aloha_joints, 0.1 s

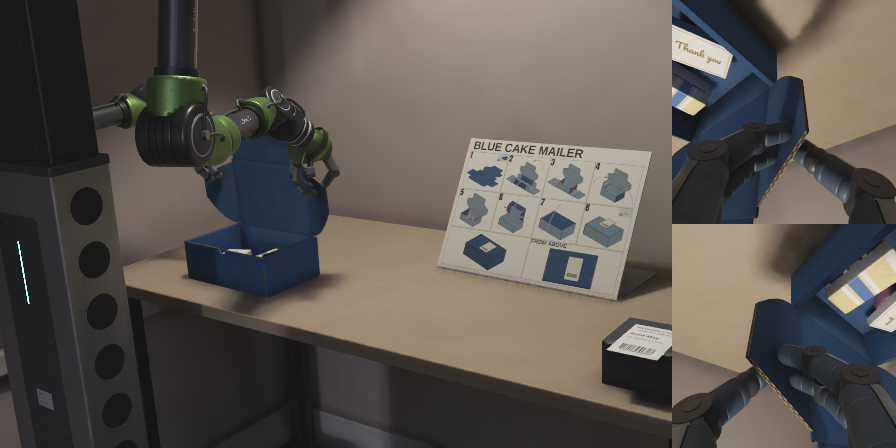R joints -18 -23 116 -35 -53 -93, 444 -130 991, 42 31 -85, -68 73 -7, 4, tips 0 -13 145, 12 4 145, -12 11 146. L joints -2 -24 117 -20 -44 -115, 450 188 992, 41 -32 -85, 71 70 8, 0, tips 0 9 144, 12 -3 144, -12 -11 146. Torso joints 812. Base. Camera -965 -1370 1423, 74 62 -26, 63 -77 -7
[-0.043, -0.413, 2.043, -0.344, -0.759, -2.001, 0.00, 0.000, 0.009, 0.144, 0.012, -0.003, 0.144, -0.012, -0.011, 0.146, -0.319, -0.398, 2.030, -0.619, -0.916, -1.620, 0.03, 0.000, -0.013, 0.145, 0.012, 0.004, 0.145, -0.012, 0.011, 0.146, 0.812, 0.000, 0.000, 0.000]

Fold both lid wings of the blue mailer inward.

[-0.175, -0.433, 2.070, -0.521, -1.026, -1.526, 0.00, 0.000, -0.009, 0.134, 0.012, 0.008, 0.138, -0.012, 0.009, 0.138, -0.448, -0.391, 2.044, -0.660, -1.218, -1.253, 0.00, 0.000, 0.007, 0.135, 0.012, -0.006, 0.139, -0.012, -0.003, 0.140, 0.811, 0.000, 0.000, 0.000]
